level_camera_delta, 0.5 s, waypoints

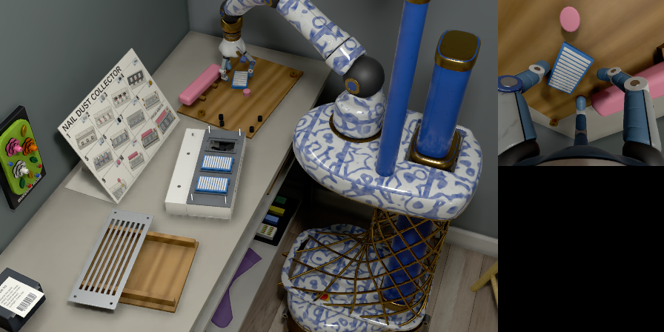R -72 1409 1866, 0 100 1, -100 -1 10, 72, tips 0 -60 146, 31 18 147, -31 18 147. Base. Camera 1462, -1 71 71, 100 1 0

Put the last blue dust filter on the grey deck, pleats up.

R502525500501500500501t500501500i500500500m500500500 B500500500
